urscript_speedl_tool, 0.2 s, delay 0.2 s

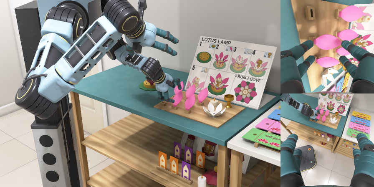R 20 280 1025, 33 57 75, 93 -5 -37, 112, tips 19 -66 131, 19 66 131, -19 66 131, -19 -66 131. L 115 645 1533, 45 75 49, 51 -66 55, 54, tips 19 35 130, 19 -35 131, -19 -35 131, -19 35 131. Base. Camera 739, -2 38 92, 100 6 0

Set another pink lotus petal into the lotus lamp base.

speedl(in_tool([0.000, 0.000, 0.000, 0.00, 0.00, 0.00]), a=5) # right
rq_move(0) # right
set_thumb([0.000, 0.000, 0.000]) # right
set_index([0.000, 0.000, 0.000]) # right
set_middle([0.000, 0.000, 0.000]) # right
set_ring([0.000, 0.000, 0.000]) # right
speedl(in_tool([0.002, 0.003, 0.031, 0.00, 0.00, 0.00]), a=5) # left
rq_move(133) # left
set_thumb([0.000, 0.000, 0.000]) # left
set_index([0.000, 0.000, 0.000]) # left
set_middle([0.000, 0.000, 0.000]) # left
set_ring([0.000, 0.000, 0.000]) # left
set_base([0.000, 0.000, 0.00])
